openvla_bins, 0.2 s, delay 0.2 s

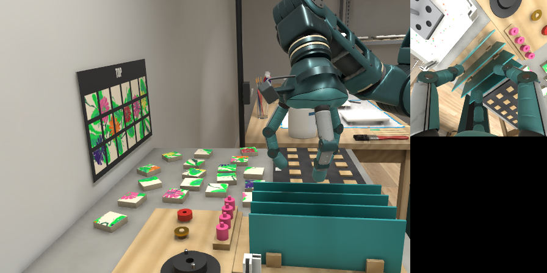R 162 42 552, 3 97 25, -8 -25 97, 65, tips 0 -41 152, 35 20 152, -35 20 152. Base. Camera 366, -5 -96 -27

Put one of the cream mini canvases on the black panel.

128 128 128 128 128 128 113 128 128 128 128 128 128 128 128 128 150 127 105
